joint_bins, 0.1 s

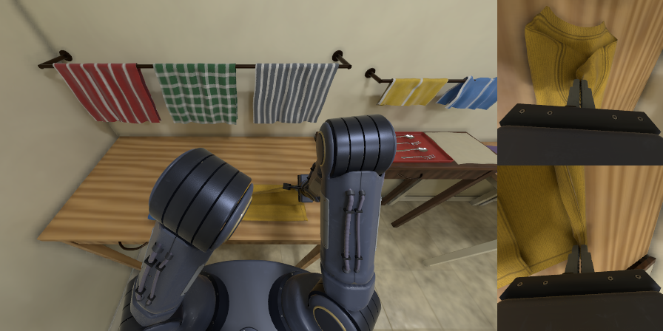R joints -35 42 -50 126 -42 -18 -48, 481 -232 850, 56 0 -83, 83 0 56, 3. L joints -70 49 -50 137 -3 -13 125, 400 88 863, 56 0 -83, 83 -1 56, 2. Torso joints 491. Base. Head 0 49. Camera 50 -1 1502, 66 0 -75, 0 -100 0

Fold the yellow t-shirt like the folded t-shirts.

127 130 126 129 130 124 127 3 127 132 129 130 131 123 129 0 128 128 128 128 128 128
